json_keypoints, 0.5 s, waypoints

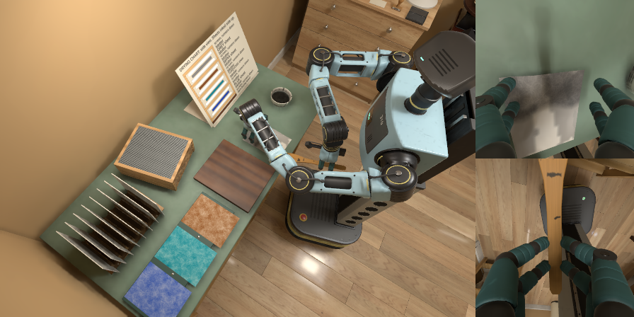R 213 93 889, -20 1 -98, -8 -100 0, 11, tips 18 -13 131, 19 14 131, -19 14 130, -19 -13 130. L 526 -19 853, -11 -31 -94, -31 -89 33, 100, tips 19 58 131, 19 -58 131, -19 -58 131, -19 58 131. Base. Camera 475 648 1853, 8 -45 -89, -97 -25 4
{"right": {"points": [237.0, 91.7, 1006.6, 213.9, 108.7, 889.0, 211.4, 77.7, 889.1], "thumb": [18.1, -13.4, 131.2], "index": [18.6, 14.0, 130.9], "middle": [-18.6, 14.2, 129.9], "ring": [-18.6, -13.0, 130.4]}, "left": {"points": [539.0, 18.2, 966.2, 507.6, -72.7, 872.7, 544.9, 34.1, 833.1], "thumb": [18.6, 58.0, 130.8], "index": [18.6, -58.0, 130.9], "middle": [-18.6, -57.8, 130.8], "ring": [-18.6, 58.1, 131.3]}, "base": [0.0, 0.0, 0.000]}

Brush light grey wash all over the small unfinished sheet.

{"right": {"points": [364.3, 21.7, 1003.3, 340.7, 33.2, 885.7, 339.1, 13.3, 885.8], "thumb": [18.0, 10.6, 119.2], "index": [19.6, -22.1, 108.0], "middle": [-17.6, -20.9, 106.9], "ring": [-17.6, 22.9, 104.5]}, "left": {"points": [539.7, 19.6, 960.9, 507.6, -73.3, 869.1, 545.2, 34.5, 827.3], "thumb": [18.6, 58.8, 131.3], "index": [18.6, -58.9, 130.8], "middle": [-18.6, -59.6, 131.1], "ring": [-18.6, 59.1, 131.3]}, "base": [0.0, -0.3, 0.000]}
